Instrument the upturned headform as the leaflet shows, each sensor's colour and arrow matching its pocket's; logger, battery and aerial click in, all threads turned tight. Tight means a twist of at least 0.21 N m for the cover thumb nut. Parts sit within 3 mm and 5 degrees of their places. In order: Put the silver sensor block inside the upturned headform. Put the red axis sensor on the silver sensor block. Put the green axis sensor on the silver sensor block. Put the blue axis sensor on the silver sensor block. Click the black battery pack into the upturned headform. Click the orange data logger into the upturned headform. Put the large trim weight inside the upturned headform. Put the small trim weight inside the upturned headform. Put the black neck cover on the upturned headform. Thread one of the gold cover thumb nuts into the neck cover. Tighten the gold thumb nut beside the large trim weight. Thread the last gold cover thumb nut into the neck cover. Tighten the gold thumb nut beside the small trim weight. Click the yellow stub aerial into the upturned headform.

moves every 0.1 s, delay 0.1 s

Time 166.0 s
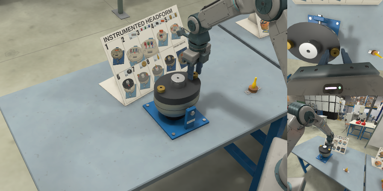C541 R547725536500600500561500579039e586613477

R500500500500444500500
R500500500499444500500
R500500499499443500500e519505511
R500500500500443500500
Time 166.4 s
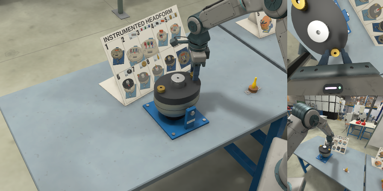C541 R547724536500600500481500598039e593614481

R500500500500444500500
R500500499500444500500
R500501500500444500500
R500500500499444500500
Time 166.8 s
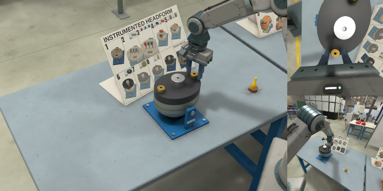C541 R547724536500600500414500551039e600617485

R500500500499444500500
R500500500500446500500
R500500500500455500500
R500500499500466500500e512508508
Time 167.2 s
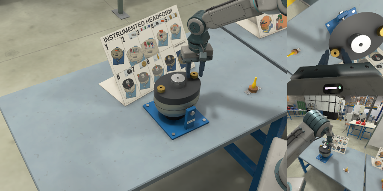C541 R547724536500600500404500473039e606620489

R500500500500481500500
hold
R500500500500499500500
hold
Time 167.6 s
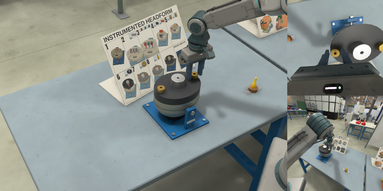C541 R547724536500600500413500451039e610622491

R500500500
R500500500500501500461
hold
R500500500500500500500
hold
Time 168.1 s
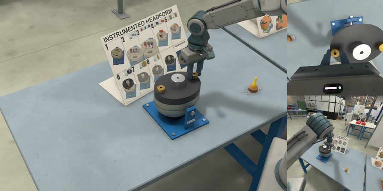C541 R547724536500600500413500451029e610622491

R500500500500504500500
R500500500500523500500
R500500500500544500500
R500500500500554500500
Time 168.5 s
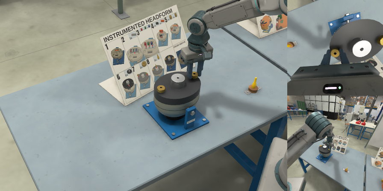C541 R547724536500600500404500473029e608621490

R500500500501556500500
R500500500501557500500
R500500500501557500500
R501500500500556500500
